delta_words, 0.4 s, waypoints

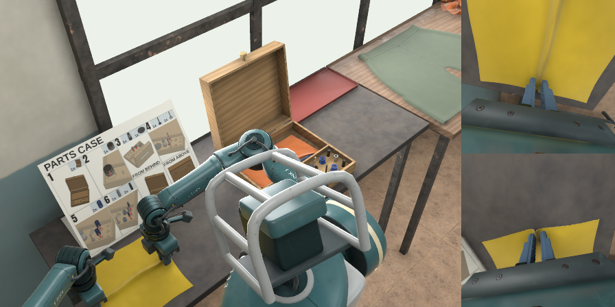R -235 1094 728, 0 100 0, 66 0 -75, 11. L -399 1093 591, -1 100 1, 65 1 -76, 12. Base. Camera 1907, -3 69 72, 100 5 0

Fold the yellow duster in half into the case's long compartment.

R down 3 away 1 ccw 1 close 6 L down 3 near 1 tipaway 0 close 6 B500500500
